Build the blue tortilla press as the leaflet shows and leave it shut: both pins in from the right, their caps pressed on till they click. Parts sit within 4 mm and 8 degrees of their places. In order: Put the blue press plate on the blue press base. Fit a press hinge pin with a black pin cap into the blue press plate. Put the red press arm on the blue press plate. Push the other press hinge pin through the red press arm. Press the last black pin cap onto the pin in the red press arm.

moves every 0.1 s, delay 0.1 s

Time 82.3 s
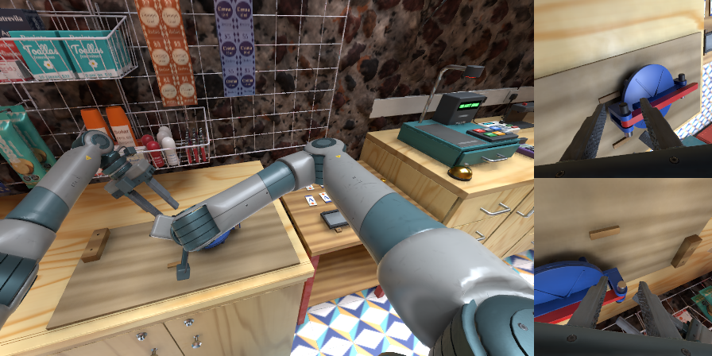C535 R434620355447568551416448484051e539566368 L422618378550586501585450515064e389580293

R512470486482522509500 L480448476527511507500
R514467488479525511514 L480443471531512508500
R517464492475525512500 L482443472530512509500
R520462496473524513500 L483447476527510508500
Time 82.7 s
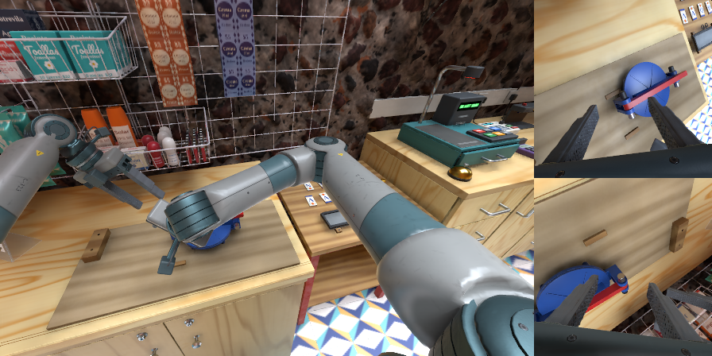C535 R439610351452574548423439518081e540565368 L415600371544586525590458489080e372581278

R524460501470520514500 L488460482520508507500
R528460504469515516500e556498502 L491472487514506505500
R530463507470510515500 L496485492
R529467508474506514500 L499493496503502501500
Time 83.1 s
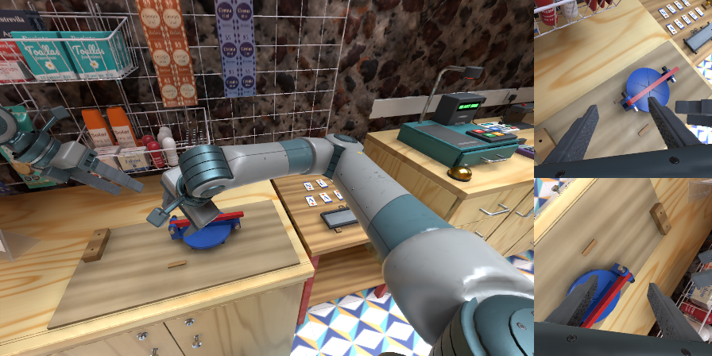C535 R447597352449580531443441557081e557564369 L410587365540582541591470472080e365580270

R523475506480504511500
R516483504486503508500
R508490502492502505500 L500499499
R503495500
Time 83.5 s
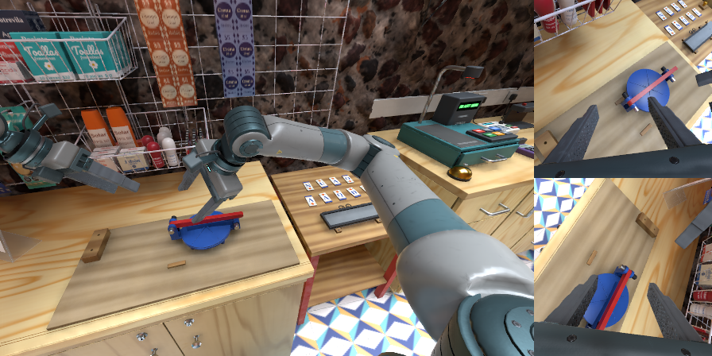C535 R454589354440578516453450573081e570566368 L409586364540582542591471470080e364580270

hold
hold
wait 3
L500500500
hold
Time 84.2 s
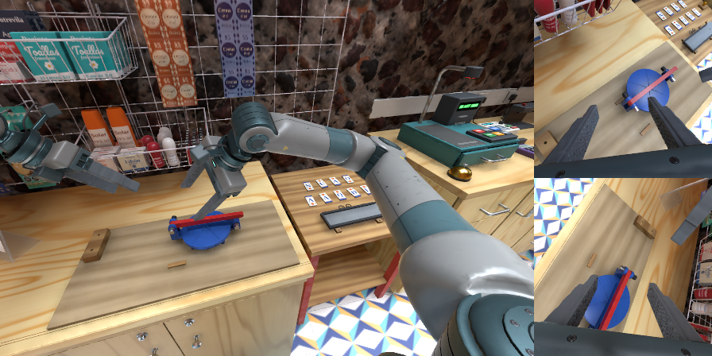C535 R455588354439578514454450574081e571566368 L410586364540582542591471470080e364580270

hold
L501499499
hold
hold
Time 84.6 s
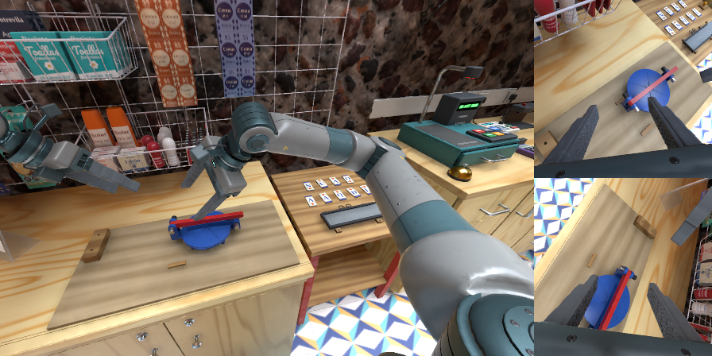C535 R455588354439578514454450574081e571566368 L410586365540582542591471470080e364580270

hold
hold
hold
hold
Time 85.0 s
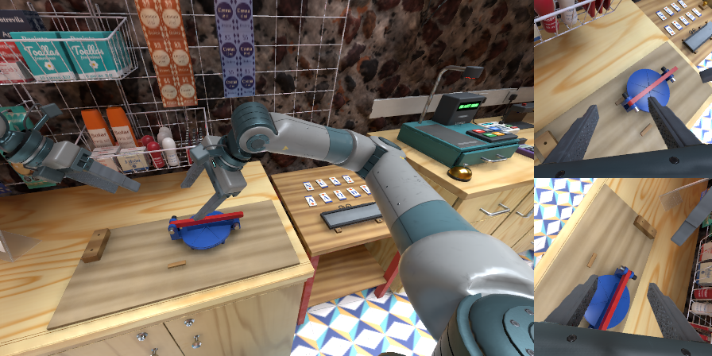C535 R455588354439578514454450574081e571566368 L410586365540582542591471470080e364580270

done
